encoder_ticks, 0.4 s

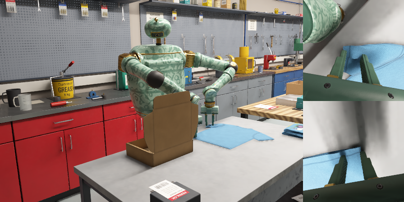R joints 83 4 -119 93 95 -72 19, 355 13 14, 0 1 -100, -99 -12 0, 28. L joints 77 57 -122 130 69 -75 57, 268 242 19, 1 0 -100, 77 63 1, 30. Torso joints 386. Base. Camera 1516 -1028 525, -82 54 -19, 55 83 -4
2991,2097,692,3110,3124,1231,2267,28,2921,2695,663,3528,2831,1191,2697,30,386,0,0,2048

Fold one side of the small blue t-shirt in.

2987,2096,692,3104,3123,1232,2264,28,2916,2692,663,3520,2827,1197,2694,30,385,0,0,2048
